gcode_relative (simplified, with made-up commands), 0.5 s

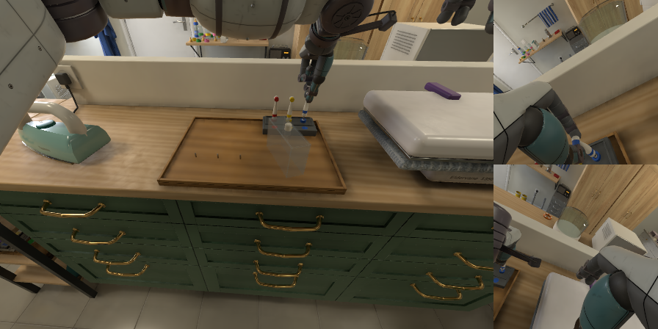R 731 -185 320, 0 0 -100, 100 0 0, 119, tips 21 -14 152, 30 130 154, 6 130 155. L 858 35 127, 5 2 -100, -93 -37 -5, 1, tips 21 -43 153, 24 -72 154, 9 -56 79. Camera 258 27 341, 73 24 -65, 31 -95 0

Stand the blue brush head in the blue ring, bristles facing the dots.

T2 G91 G1 X0.3 Y-0.1 Z-7.4 A0.0 B0.0 C0.0 S0.5
